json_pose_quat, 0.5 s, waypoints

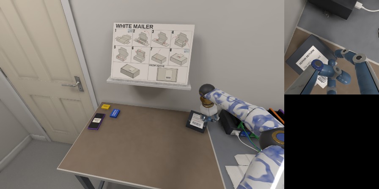R 637 -155 122, 17 -35 -92, -98 6 -20, 24, tips 0 28 102, 14 8 146, -14 8 147. Base. Camera 26 165 719, 79 13 -60, 17 -99 0
{"arm": {"position": [0.637, -0.155, 0.122], "rotation": [0.058, 0.658, -0.726, 0.190], "gripper": 0.024, "thumb": [0.000, 0.028, 0.102], "index": [0.014, 0.008, 0.146], "middle": [-0.014, 0.008, 0.147]}, "base": [0.000, 0.000, 0.000]}

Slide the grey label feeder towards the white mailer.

{"arm": {"position": [0.655, -0.113, 0.112], "rotation": [0.000, 0.575, -0.818, 0.003], "thumb": [0.000, 0.029, 0.102]}, "base": [0.000, 0.000, 0.001]}
